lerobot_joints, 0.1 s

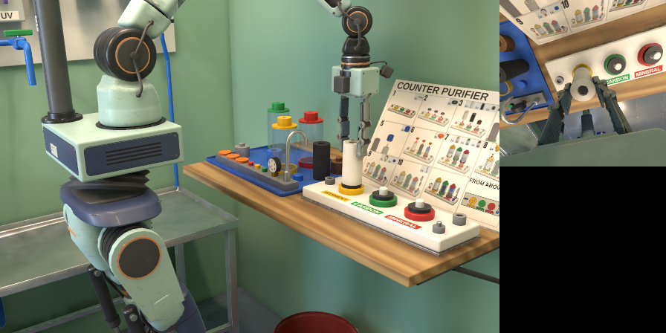R joints 3 38 -28 101 23 47 -42, 486 -209 149, -1 0 -100, 0 -100 0, 45. Torso joints 428. Base. Camera -385 -1095 479, 52 80 -29, 83 -56 -3
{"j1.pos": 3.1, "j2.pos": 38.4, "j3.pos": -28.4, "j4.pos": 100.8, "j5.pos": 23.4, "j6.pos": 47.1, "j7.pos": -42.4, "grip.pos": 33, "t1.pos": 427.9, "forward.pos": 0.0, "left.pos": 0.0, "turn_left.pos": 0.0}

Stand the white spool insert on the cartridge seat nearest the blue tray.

{"j1.pos": 3.3, "j2.pos": 38.5, "j3.pos": -28.2, "j4.pos": 100.9, "j5.pos": 23.3, "j6.pos": 46.9, "j7.pos": -42.8, "grip.pos": 41, "t1.pos": 427.9, "forward.pos": 0.0, "left.pos": 0.0, "turn_left.pos": 0.0}
